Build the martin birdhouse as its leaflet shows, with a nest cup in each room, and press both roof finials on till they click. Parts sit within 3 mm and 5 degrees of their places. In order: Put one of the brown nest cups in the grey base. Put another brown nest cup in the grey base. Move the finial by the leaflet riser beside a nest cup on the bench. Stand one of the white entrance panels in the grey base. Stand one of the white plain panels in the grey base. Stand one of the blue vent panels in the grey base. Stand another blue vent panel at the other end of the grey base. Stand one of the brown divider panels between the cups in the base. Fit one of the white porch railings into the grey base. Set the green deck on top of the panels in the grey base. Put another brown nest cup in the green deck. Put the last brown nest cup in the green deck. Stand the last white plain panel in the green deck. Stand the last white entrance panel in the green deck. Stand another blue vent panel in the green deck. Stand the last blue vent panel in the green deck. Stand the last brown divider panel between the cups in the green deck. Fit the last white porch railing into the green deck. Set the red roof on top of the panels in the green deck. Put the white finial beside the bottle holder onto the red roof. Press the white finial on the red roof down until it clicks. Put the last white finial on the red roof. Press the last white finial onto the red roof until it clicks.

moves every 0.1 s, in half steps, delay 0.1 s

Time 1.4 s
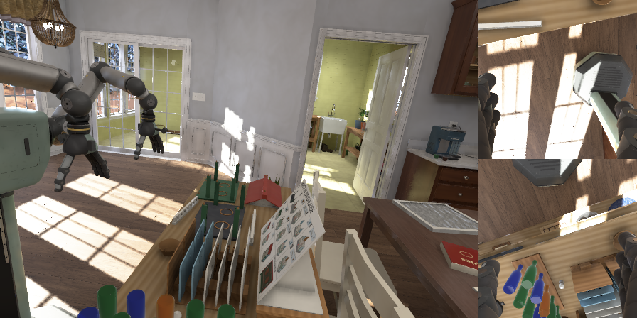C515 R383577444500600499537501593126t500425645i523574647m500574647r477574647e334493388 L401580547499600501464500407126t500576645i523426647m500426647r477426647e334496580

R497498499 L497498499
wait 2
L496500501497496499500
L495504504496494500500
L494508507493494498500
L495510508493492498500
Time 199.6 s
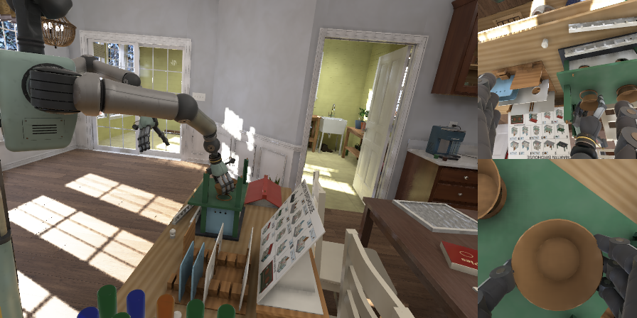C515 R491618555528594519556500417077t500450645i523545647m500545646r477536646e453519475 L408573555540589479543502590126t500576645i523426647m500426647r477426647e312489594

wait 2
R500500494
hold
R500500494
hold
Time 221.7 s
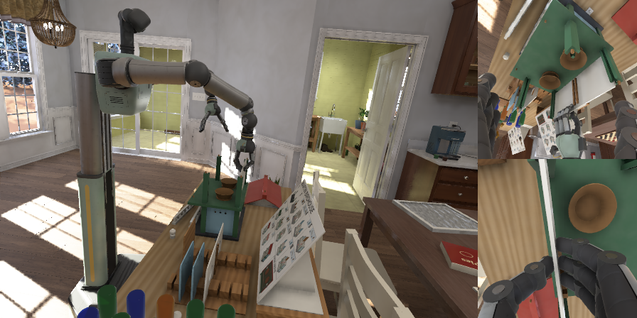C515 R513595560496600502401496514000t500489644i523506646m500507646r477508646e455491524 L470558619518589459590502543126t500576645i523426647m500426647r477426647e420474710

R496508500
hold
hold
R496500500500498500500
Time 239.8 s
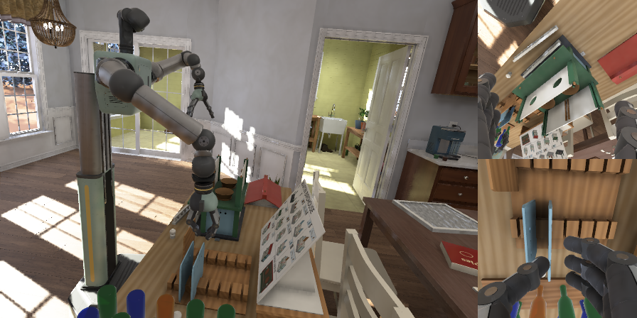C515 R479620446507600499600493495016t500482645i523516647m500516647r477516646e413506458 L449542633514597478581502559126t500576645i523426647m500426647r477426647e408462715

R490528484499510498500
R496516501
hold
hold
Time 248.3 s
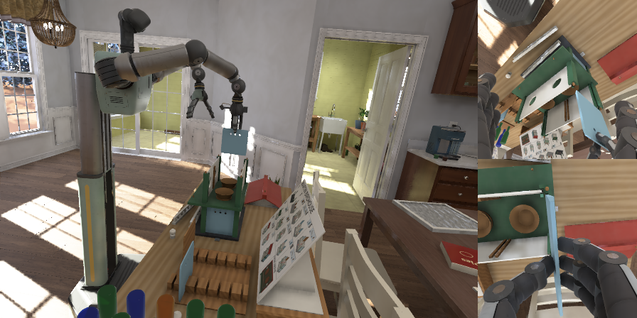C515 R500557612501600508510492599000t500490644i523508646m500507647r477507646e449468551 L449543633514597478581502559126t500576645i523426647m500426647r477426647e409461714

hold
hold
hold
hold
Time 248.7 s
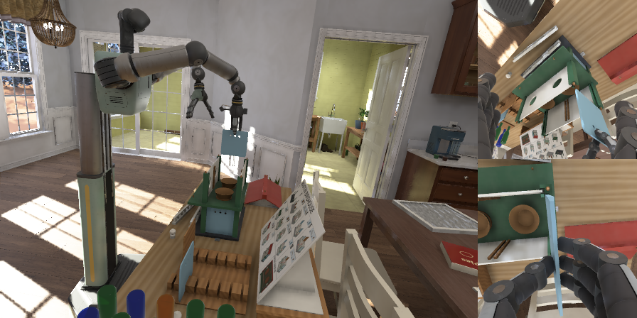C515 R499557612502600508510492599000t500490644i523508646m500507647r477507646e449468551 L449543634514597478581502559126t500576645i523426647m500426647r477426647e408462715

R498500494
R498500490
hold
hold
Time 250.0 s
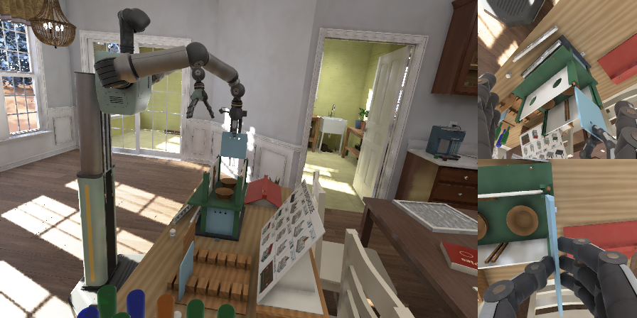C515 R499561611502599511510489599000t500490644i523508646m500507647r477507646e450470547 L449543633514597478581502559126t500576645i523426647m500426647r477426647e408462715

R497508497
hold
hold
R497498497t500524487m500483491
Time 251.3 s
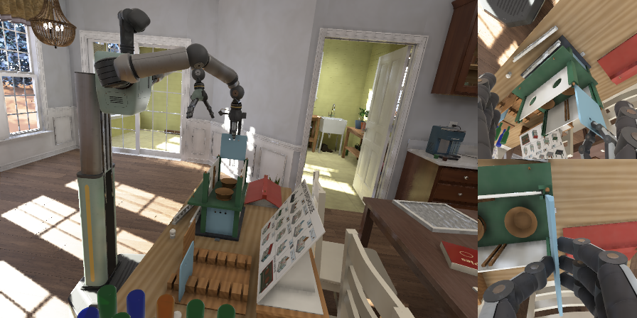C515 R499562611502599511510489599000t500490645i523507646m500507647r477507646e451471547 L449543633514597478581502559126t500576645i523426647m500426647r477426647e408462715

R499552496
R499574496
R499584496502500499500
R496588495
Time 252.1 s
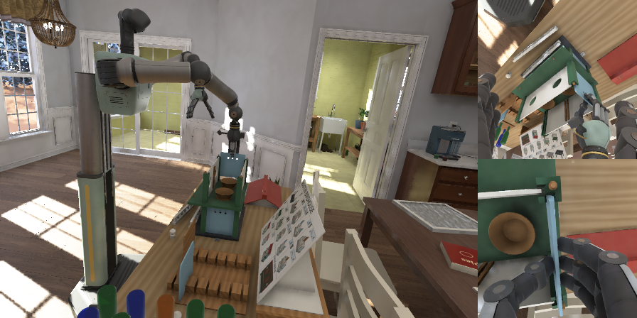C515 R499592611502599512510488599000t500490645i523507646m500507647r477507646e454490549 L449543633514597478581502559126t500576645i523426647m500426647r477426647e408462715

R497522497
R497510497
hold
hold
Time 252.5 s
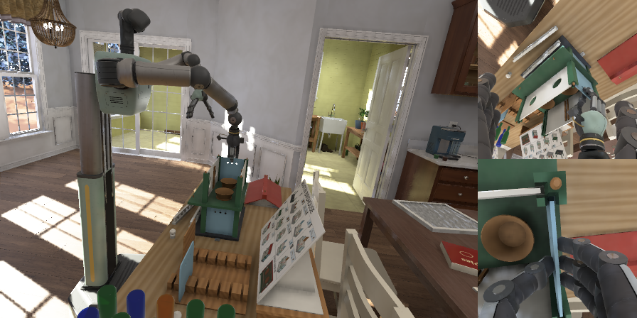C515 R499597611502599512510488599000t500490645i523507646m500507647r477507646e454492550 L449543633514597478581502559126t500576645i523426647m500426647r477426647e408462715

R499498496t500513494i500493497m500491496r500493497
Rt500499500i500499500m500499500r500499500
R497496497i500501500m500501500r500501500
R497496497
Rt500500499i500501500m500501500r500501500
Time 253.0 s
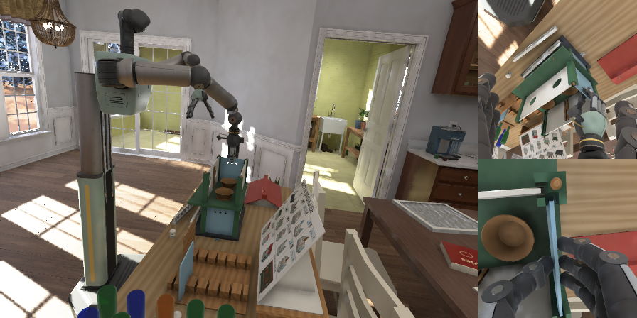C515 R499596611502599512510488599004t500487645i523510647m500509647r477509647e454492550 L449543633514597478581502559126t500576645i523426647m500426647r477426647e408462715

Rt500499500i500501500
Rt500495499i500505499m500505499r500505499
Rt500493500i500506500m500509499r500508500
Rt500495500m500507499r500506500
Rt500498500m500504500
hold
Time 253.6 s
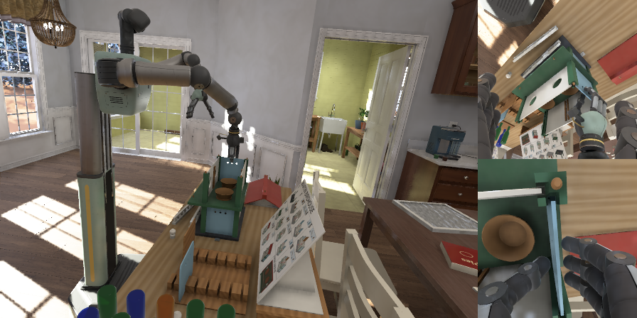C515 R499596611502599512510488599017t500482645i523515646m500516646r477515647e454492549 L449543633514597478581502559126t500576645i523426647m500426647r477426647e408462715

hold
hold
R497478499m500499500 L492500473503492501500
R497458492 L486502443503482503500
R494458466500496500500 L480504416505468507500
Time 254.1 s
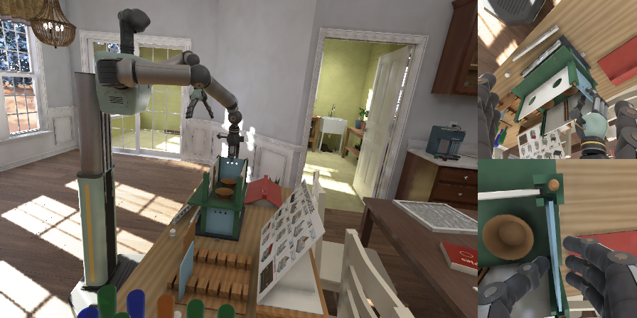C515 R499592611502599512510488599016t500482645i523515647m500516646r477516647e454489548 L448543628514597480577502564126t500576645i523426647m500426647r477426647e413459709

R489470436500490500500 L477506398507458508500
R485476407500482500500e504462424 L477506391507456508500e575462372
R480482386498478501500e499460411 L477506402507460506500e556470379
R477486379497476499500e493466405 L480506428504470505500e537484410
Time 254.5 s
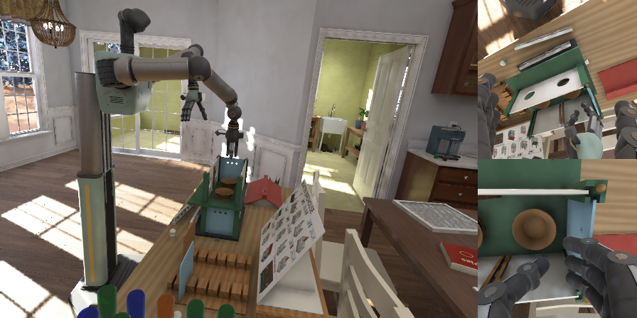C515 R496587592501599511499489599016t500482645i523515647m500516646r477516647e454481531 L444545607513599490553501585126t500576645i523426647m500426647r477426647e428451683

R476490383497472499500e487472407 L483504455501482502500
R477492385497470499500e484488404 L491500482
R477496385496470500500e480504399
R477500380496470500500e475512403
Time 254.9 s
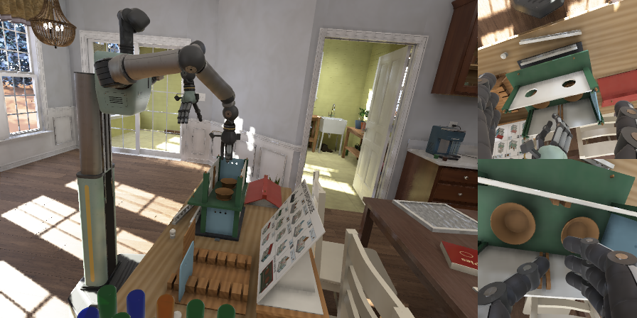C515 R491585567500600510477490597016t500482645i523515647m500516646r477516647e450477508 L442545601513599492546501589126t500576645i523426647m500426647r477426647e431450675

R477502380498468501500e470518407
R477500379498466501500e462512407 L497498499
R477502379496464500500e462516420
R477504380496464500500e457514424
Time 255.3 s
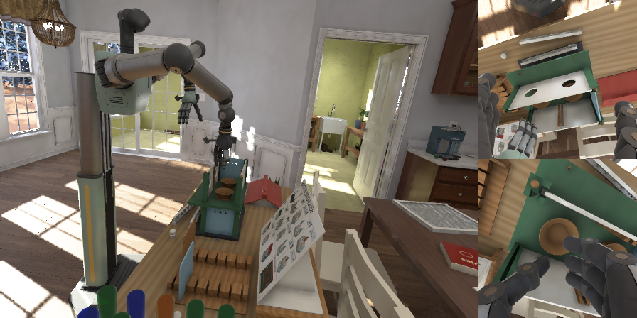C515 R486586540498600508453492588016t500482645i523515647m500516646r477516647e442480487 L442545601513599492546501589126t500576645i523426647m500426647r477426647e431450676

R477506385498464501500e454520427
R476510383498464501500e452522432
R476510383496464500500e453522441
R476512383496464500500e453524447
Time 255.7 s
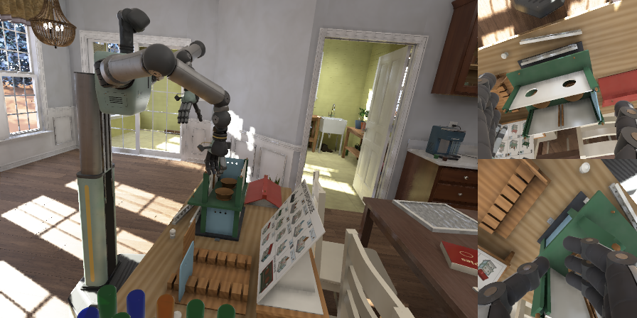C515 R481588515497600506431493572016t500482645i523515647m500516646r477516647e430484472 L442545601513599492546501589126t500576645i523426647m500426647r477426647e431450676

R478514382498464501500
R479518384498464501500
R477520385498464501500e460522466
R476524389498466501500
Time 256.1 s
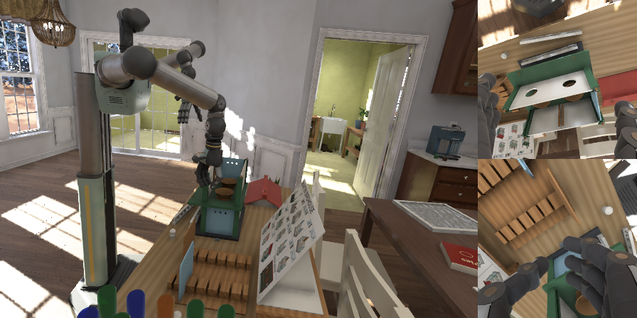C515 R477593489495600505415493551016t500482645i523515647m500516646r477516647e419488462 L442545601513599492546501589126t500576645i523426647m500426647r477426647e431450676

R475528386498468501500
R479534391498470501500e477526483
R480540392498470501500e483536487
R477550398498472501500e490538491
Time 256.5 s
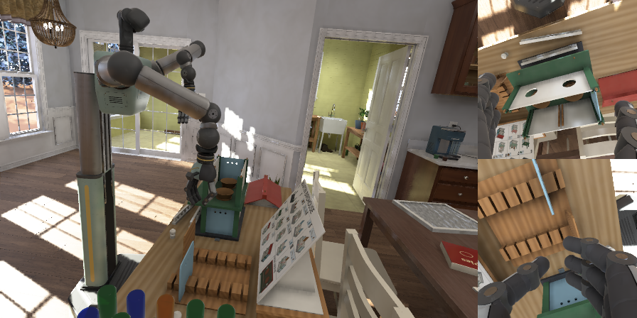C515 R472601464493600503405493530016t500482645i523515647m500516646r477516647e412494457 L442545601513599492546501589126t500576645i523426647m500426647r477426647e431450676

R478560406498474501500e501534502
R483574425498476501500e515542512
R489582447500480500500
R492570473499486498500
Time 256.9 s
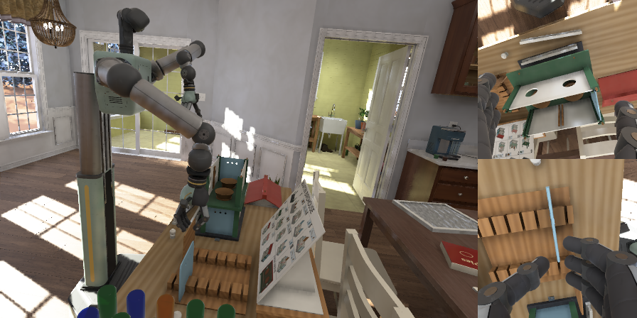C515 R469617447492600502401492513016t500482645i523515647m500516646r477516647e414503458 L442545601513599492546501589126t500576645i523426647m500426647r477426647e431450676

R495550493
R496524501
hold
hold
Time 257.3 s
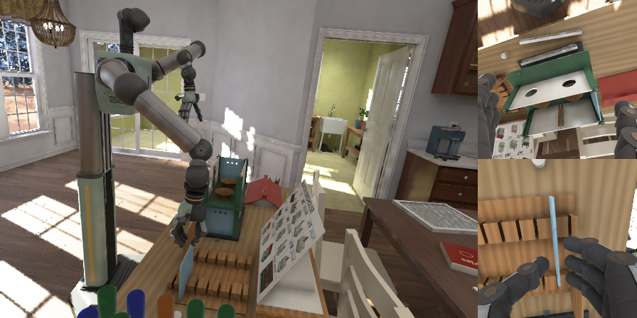C515 R469624446493600501401492510016t500482645i523515647m500516646r477516647e416507460 L442545601513599492546501589126t500576645i523426647m500426647r477426647e431450676

hold
hold
hold
R500496504
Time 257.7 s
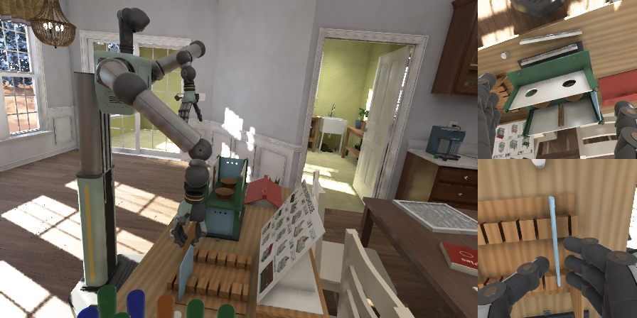C515 R469624446493600501401493510016t500482645i523515647m500516646r477516647e416507460 L442545601513599492546501589126t500576645i523426647m500426647r477426647e431450676

R498496507 L500498504
hold
hold
hold
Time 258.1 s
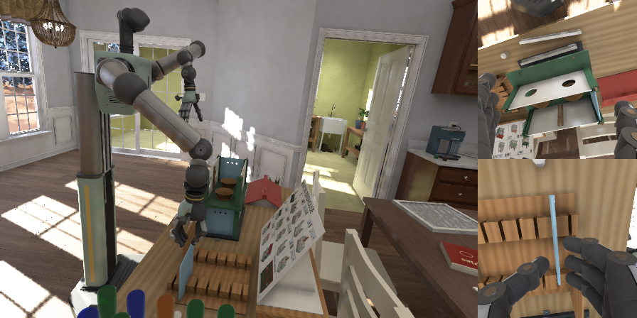C515 R469624446493600501401493510016t500482645i523515647m500516646r477516647e416507460 L442545601513599492546501589126t500576645i523426647m500426647r477426647e431450676

R495526504500498500500 L496500501
R494556507
R494560507
R497548503
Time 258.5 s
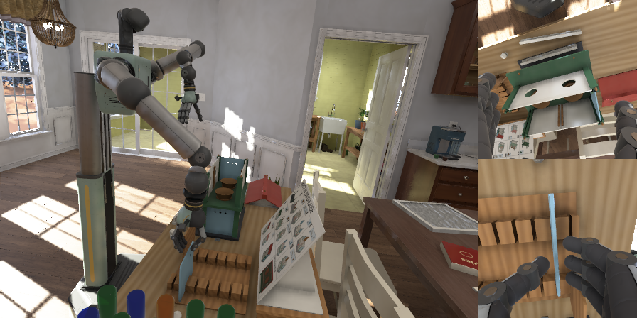C515 R468633447492600501401492510016t500482645i523515647m500516646r477516647e419512463 L442545601513599492546501589126t500576645i523426647m500426647r477426647e431450676

R497526503
R496506501501500497500
hold
R496496501500500500500
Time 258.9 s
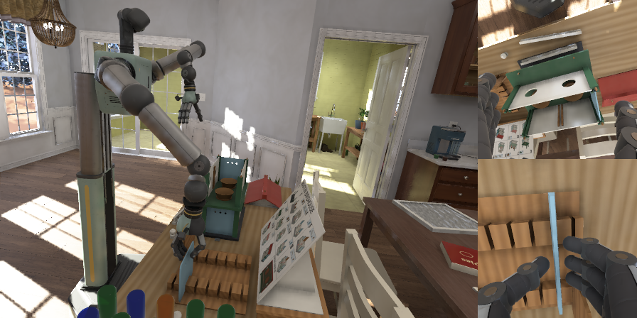C515 R468637447493600502401493510016t500482644i523515647m500516646r477516647e419515464 L442545601513599492546501589126t500576645i523426647m500426647r477426647e431450676

hold
hold
Rt500501500i500498500m500499500r500498500
Rt500504500i500495500m500496500r500495500
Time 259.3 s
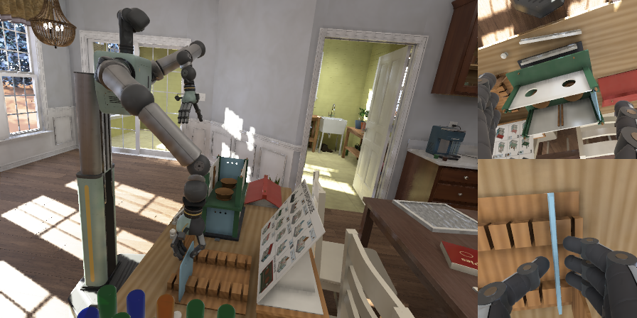C515 R468637447493600502401493510016t500482644i523515647m500516646r477516647e420515464 L442545601513599492546501589126t500576645i523426647m500426647r477426647e431450676

hold
Rt500504500i500495500m500496500r500495500
Rt500504500i500495500m500495500r500495500 L497498503
Rt500504500i500495500r500495500
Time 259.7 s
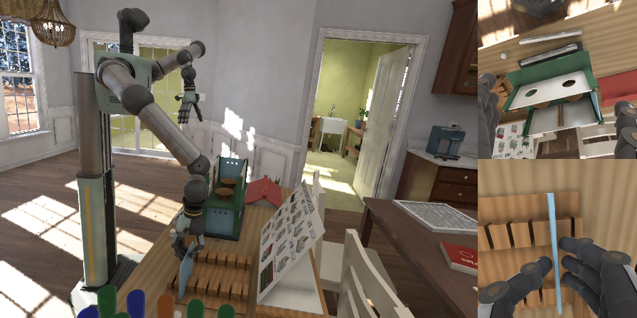C515 R468637447493600502401493510007t500486644i523510647m500511646r477510647e420515464 L442545601513599492546501589126t500576645i523426647m500426647r477426647e431450676

Rt500504500i500495500m500495500r500495500
Rt500499500i500500499m500495500r500495500
Rt500501500i500498499m500499500r500499499
Rt500511495i500494497m500496498r500495497
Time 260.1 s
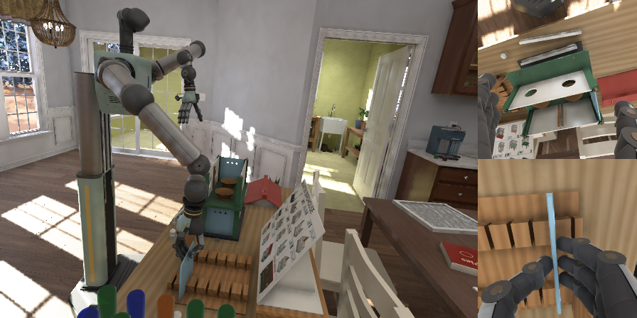C515 R468637447493600502401493510003t500486645i523508647m500507647r477507647e420515464 L442545601513599492546501589126t500576645i523426647m500426647r477426647e431450676

Rt500522489i500488495m500492495r500490494
Rt500527485i500485494m500488494r500486494
Ri500485493
Rt500524486
Rr500486493
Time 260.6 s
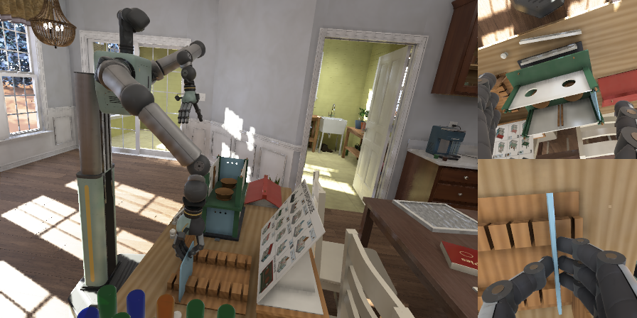C515 R468637447493600502401492510000t500489644i523507646m500507646r477507647e420515464 L442545601513599492546501589126t500576645i523426647m500426647r477426647e431450676

hold
hold
R499468503
R499436503
R498414501
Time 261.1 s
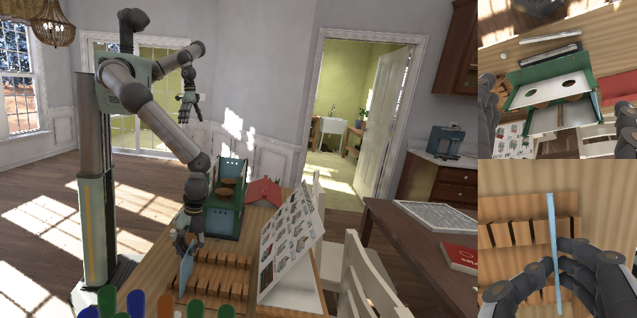C515 R469631447493600502401493510000t500489644i523507646m500507646r477506646e417511461 L442545601513599492546501589126t500576645i523426647m500426647r477426647e431450676

R498406501
R498406501
R498414505
R501424521500492500500e490462491
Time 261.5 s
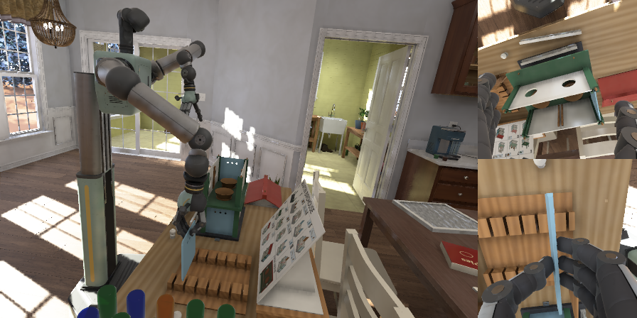C515 R468612447493600502401493509000t500489644i523507646m500507646r477506646e411501456 L442545601513599492546501589126t500576645i523426647m500426647r477426647e431450676

R509430541500480500500e497466497
R516430567500468500500
R520424589500460500500
R521422599500452500500 L497496503500500500500
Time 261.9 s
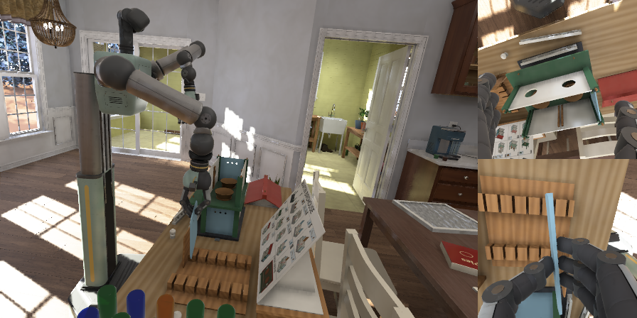C515 R472596460494600500401494488000t500489644i523507646m500507646r477506646e409494455 L442545601513599492546501589126t500576645i523426647m500426647r477426647e431450676

R520426601500446500500
R523428602500444500500
R523428604500442500500e544454533
R521430605500440500500e549444542
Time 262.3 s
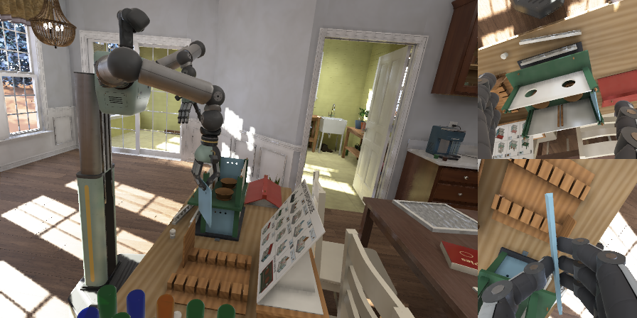C515 R477581481495600497415495448000t500489644i523507646m500507646r477506646e416487459 L442545601513599492546501589126t500576645i523426647m500426647r477426647e431450676

R521430605500438500500e550440548
R521434605501440502500e553442557
R524434606499442503500e553444564
R522436607498444501500e551436575
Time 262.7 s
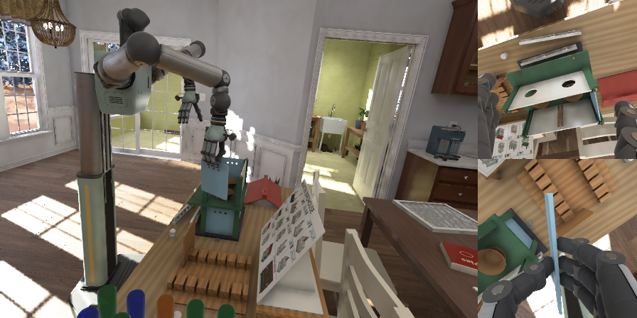C515 R482567503497600494446493416000t500489644i523507646m500507646r477506646e426474471 L442545601513599492546501589126t500576645i523426647m500426647r477426647e431450676

R523438609498446501500e547436581
R522442607499452503500e544444584
R521450605499458503500e539448590
R516468586499468503500e530462576
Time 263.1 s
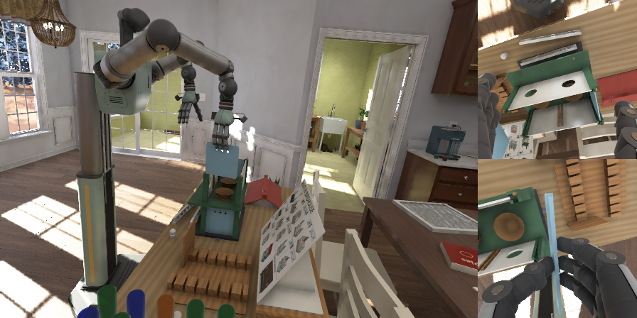C515 R488555526498600492481491402000t500489644i523507646m500507646r477506646e435461488 L442545601513599492546501589126t500576645i523426647m500426647r477426647e431450676

R510488562500480500500
R504510533502490499500
R499526509
R497522499
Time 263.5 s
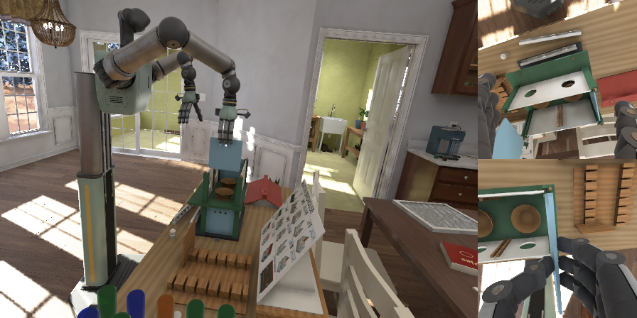C515 R490556535498600491490491401000t500489644i523507646m500507646r477506647e439460495 L442545602513599492546501589126t500576645i523426647m500426647r477426647e431450676

hold
hold
Rt500523487i500484492
hold
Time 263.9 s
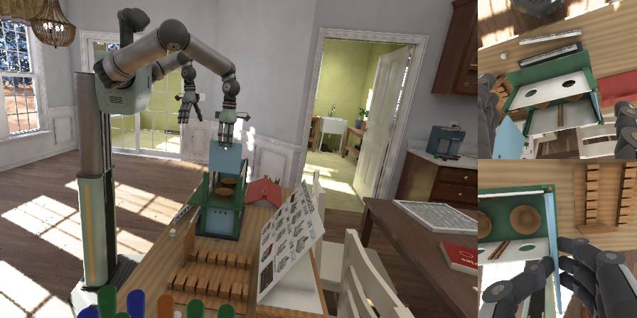C515 R490557534499600492490492401000t500489644i523507646m500507646r477506647e439461495 L442545601513599492546501589126t500576645i523426647m500426647r477426647e431450676

R496502501496500500500
R496508501494500500500
R496510501494502500500 L498500501
R496510501
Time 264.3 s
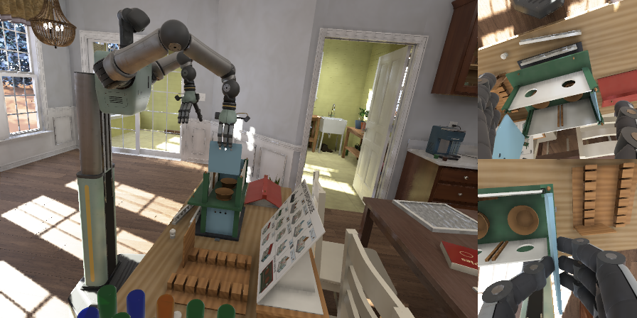C515 R490559534498599488490488401000t500489644i523507646m500507646r477506647e440461497 L442545601513599492546501589126t500576645i523426647m500426647r477426647e431450676

R496508501
R496508501
R496510501
R498508501
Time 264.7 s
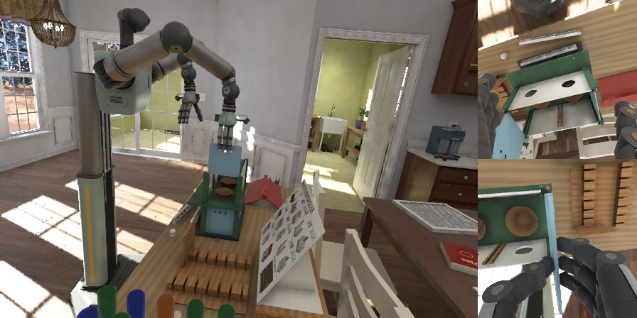C515 R490561534498599488489488401000t500489644i523507646m500507646r477506647e441462497 L442545601513599492546501589126t500576645i523426647m500426647r477426647e431450676

hold
R496498501
hold
hold
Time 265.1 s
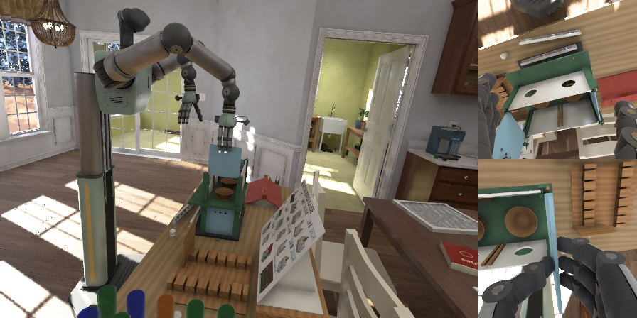C515 R490562534498599488489488401000t500489644i523507646m500507646r477506647e441463497 L442545601513599492546501589126t500576645i523426647m500426647r477426647e431450676

hold
hold
R497498499
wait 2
R496498501
hold
R496502501
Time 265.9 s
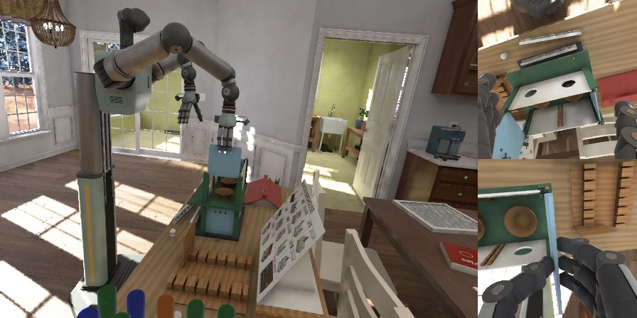C515 R489562534498599488489488401000t500489644i523507646m500507646r477506647e441463497 L442545601513599492546501589126t500576645i523426647m500426647r477426647e431450676

R496524501
R496550501
R498570501
R498582501
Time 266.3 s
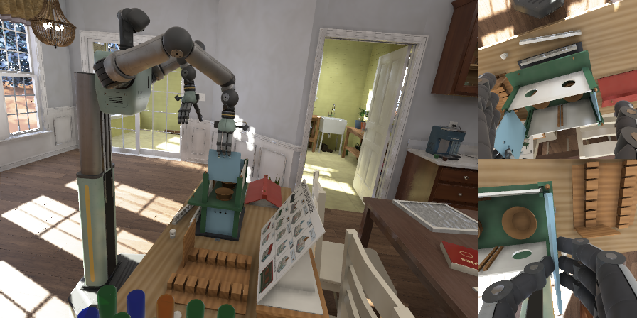C515 R489572534498599488489488401000t500489644i523507646m500507646r477506647e443468497 L442545601513599492546501589126t500576645i523426647m500426647r477426647e431450676

R496588501500498500500e520562503
R494584502e518564502
R494572500
R494558500
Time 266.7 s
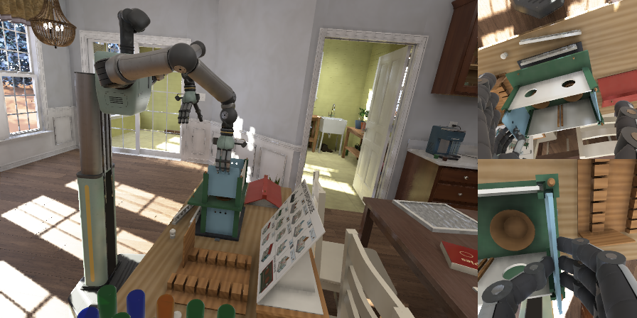C515 R490590534498599488490488401000t500489644i523507646m500507646r477506647e447480498 L442545601513599492546501589126t500576645i523426647m500426647r477426647e431450676

R494540502
R494524502
R494512502
hold
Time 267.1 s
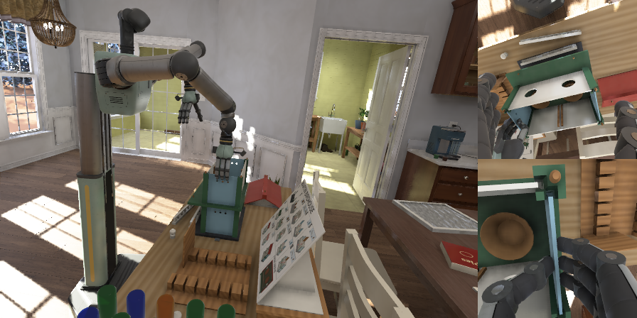C515 R490596534499599488490488401000t500489644i523507646m500507646r477507647e448484499 L442545601513599492546501589126t500576645i523426647m500426647r477426647e431450676

hold
R494502500500500500500
hold
Rt500518491i500486493m500491496r500489495
R494500500t500507497i500495498m500496499r500496498
R494498502t500499500i500501500m500501500r500501500
hold
R496496501i500501500
